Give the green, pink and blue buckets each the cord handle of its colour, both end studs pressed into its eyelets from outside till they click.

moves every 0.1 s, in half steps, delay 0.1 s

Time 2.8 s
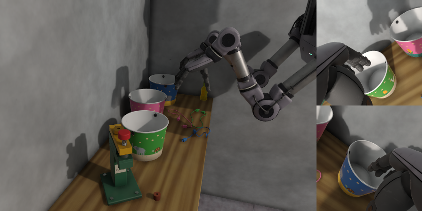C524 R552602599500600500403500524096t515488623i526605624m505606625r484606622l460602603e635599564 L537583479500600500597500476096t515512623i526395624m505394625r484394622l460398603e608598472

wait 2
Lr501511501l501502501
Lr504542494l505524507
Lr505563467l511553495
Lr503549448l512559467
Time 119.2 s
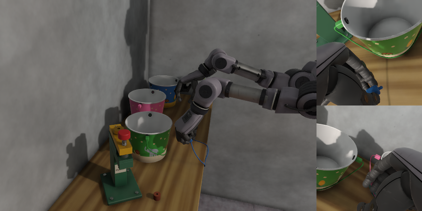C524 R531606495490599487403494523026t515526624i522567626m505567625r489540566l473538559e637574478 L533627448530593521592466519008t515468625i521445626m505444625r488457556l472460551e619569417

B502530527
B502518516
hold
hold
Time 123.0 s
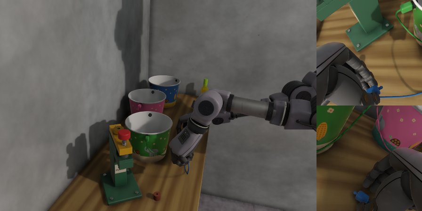C524 R537652497496600495424500565026t515526624i522567626m505567625r489540566l473538559e635583469 L528627421528593523590467526008t515468625i521445626m505444625r488457556l472460551e616569397

R500508500
R500504500
hold
Rm500501500
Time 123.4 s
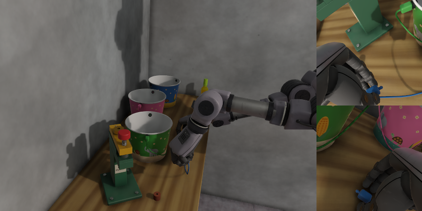C524 R536653497496600495424500565026t515526624i522567626m505567625r489540566l473538559e634582469 L528627421528593523590466526008t515468625i521445626m505444625r488457556l472460551e616569397

hold
Rt500501500i500497499m500499500
Rt500504500i499494499m500496500
hold
Rt500504500i500496500m500496500
Rt500504500i500497500m500496500
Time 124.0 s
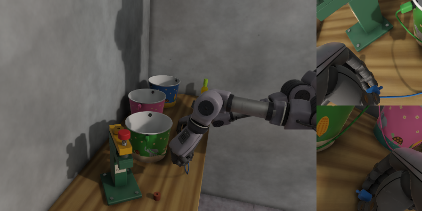C524 R536653497496600495424500565018t515529624i522561625m505563625r489540566l473538559e634582469 L528627421528593523590466526008t515468625i521445626m505444625r488457556l472460551e616569397

Rt500504500i500497500
Rt500504500i500496500m500496500
Rt500505500m500496501
Rt500501500i500501500m500496501
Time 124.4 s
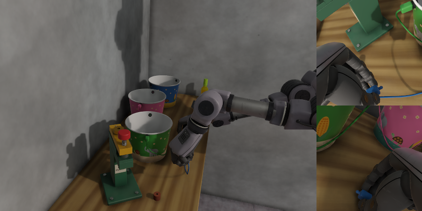C524 R536653497496600495424500565012t515532625i521558625m505559625r489540566l473538559e634582469 L528627421528593523590466526008t515468625i521445626m505444625r488457556l472460551e616569397

Rt500504499i500498500m500499500
Rt501513496i500494498m500497498r500500498l500500498
Rt502521493i499490497m500493496r500500497
Rt502522492i499489496m500491495r500500497l500500497
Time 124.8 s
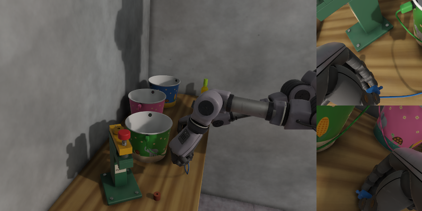C524 R536653497496600495424500565010t515533624i521558625m505558625r489540565l473538558e634582469 L528627421528593523590466526008t515468625i521445626m505444625r488457556l472460551e616569397

R502496500t503522492i499489496m500490495r500500497 L501494498
R502484500r500500497l500500498 L503486493500502502500
R503458495498496500500r500500497l500500498 L503470487503504503500
R505430488498490500500r500500497l500500498 L504454481503506503500
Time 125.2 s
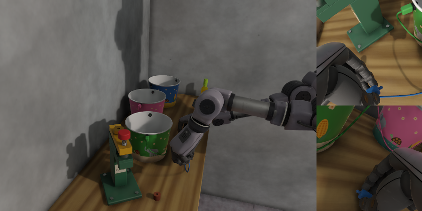C524 R537649497496600494424500565009t515534624i521558625m505558625r489540560l473538555e636584469 L528623420527593523591467525008t515468625i521445626m505444625r488457556l472460551e617571397

R513406478496482501500 L504442474503508505500
R520396471494476501500r500501497l500501498 L506440474505508505500
R523388468494472501500 L508440473505508505500
R522386464494470499500 L506438472505508505500
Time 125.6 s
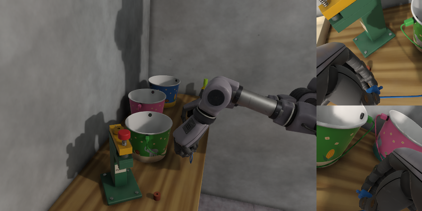C524 R541628491495599490415501552009t515534624i521558625m505558625r488541557l473539553e642589465 L529611415524594525594471519008t515468625i521445626m505444625r488457556l472460551e619575395

R521390466494470499500i499488496r500501499l500501498 L504440474505508505500
R519400469494472499500 L505444476503508505500
R513432478496480499500 L505462485
R507462488498490499500 L502480491502502500500
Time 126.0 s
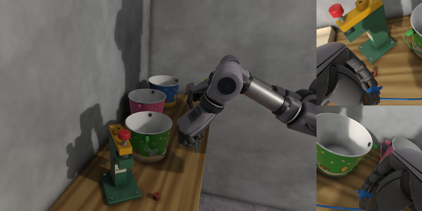C524 R545609485497599486407502536009t515534624i521558626m505558625r488542556l472540551e642589463 L530600410522594526596474513008t515468625i521445626m505444625r488457556l472460551e619576393

R503484495
L500498498
L500500500
hold
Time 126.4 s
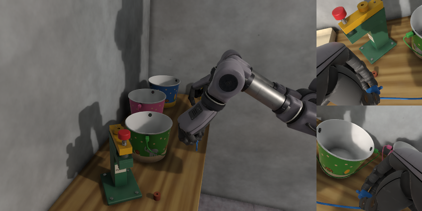C524 R546606484498599486406503533009t515534624i521558626m505558625r488542556l472540551e641588462 L531599409523594527596473513008t515468625i521445626m505444625r488457556l472460551e619575392

hold
hold
R500500502
L502500501
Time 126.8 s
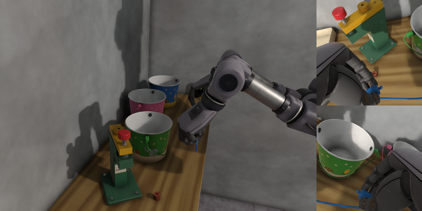C524 R546606484498599486406503534009t515534624i521558626m505558625r488542556l472540551e641588462 L531599409523594527596473513008t515468625i521445626m505444625r488457556l472460551e619575392

hold
hold
hold
hold
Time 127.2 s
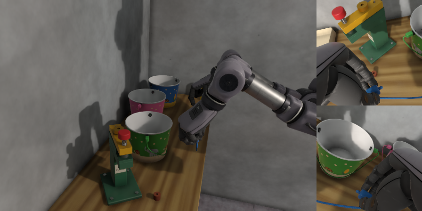C524 R546606484498599486406503534009t515534624i521558626m505558625r488542556l472540551e641588463 L531599410523594527595473513008t515468625i521445626m505444625r488457556l472460551e619575393

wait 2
B502500497
B508501489
R499498502 L499500502 B516501477
B525502466
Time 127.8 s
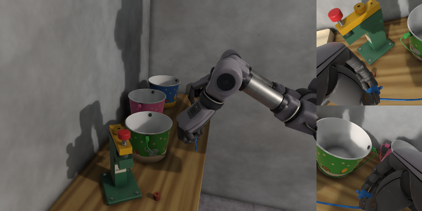C524 R545606489498599486407503537009t515534624i521558626m505558625r488542556l472540551e640588465 L528599415524594526596473510008t515468625i521445626m505444625r488457556l472460551e615575395

B533503455
B541503445
B546503438
B551503431
